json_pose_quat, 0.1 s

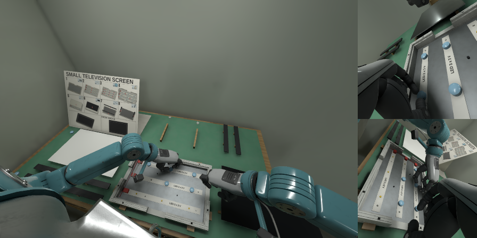R 319 -6 93, 1 5 -100, 22 97 5, 12, tips 18 28 106, 18 66 108, 6 44 74. L 358 177 12, 4 -4 -100, -67 74 -6, 4, tips 18 -32 107, 18 -58 107, 7 -45 63. Base. Head 25 44. Camera 140 35 553, 65 31 -69, 43 -90 0
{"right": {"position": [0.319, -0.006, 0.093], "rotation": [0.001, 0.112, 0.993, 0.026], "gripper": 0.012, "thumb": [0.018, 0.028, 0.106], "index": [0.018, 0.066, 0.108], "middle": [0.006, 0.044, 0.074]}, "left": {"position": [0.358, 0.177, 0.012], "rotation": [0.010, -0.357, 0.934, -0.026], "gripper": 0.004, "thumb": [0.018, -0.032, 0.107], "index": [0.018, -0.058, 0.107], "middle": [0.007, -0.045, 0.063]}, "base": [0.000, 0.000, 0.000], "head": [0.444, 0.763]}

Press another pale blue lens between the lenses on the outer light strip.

{"right": {"thumb": [0.017, 0.028, 0.106], "index": [0.018, 0.067, 0.108]}, "left": {"position": [0.357, 0.176, 0.012], "rotation": [0.009, -0.357, 0.934, -0.024], "thumb": [0.018, -0.032, 0.106]}}
